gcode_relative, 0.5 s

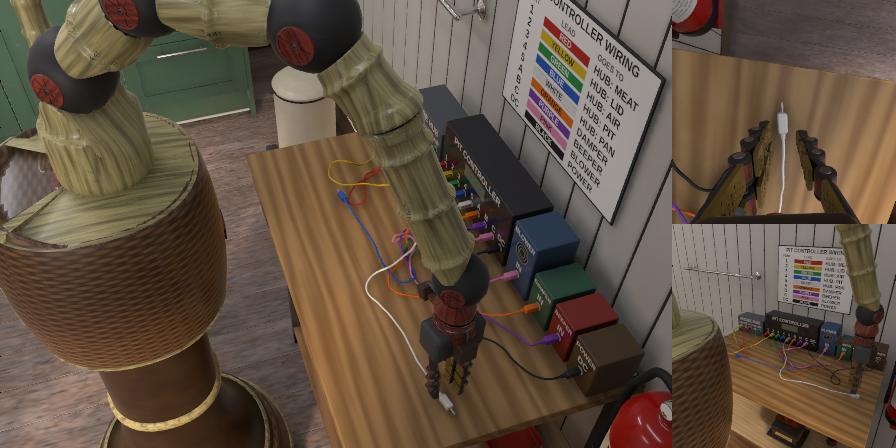R 498 -390 52, 0 0 -100, -98 -19 0, 28. Base. Camera 160 -952 1088, 19 68 -71, 96 -29 -3

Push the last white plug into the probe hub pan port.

G91 G1 X1.5 Y0.5 Z-9.8
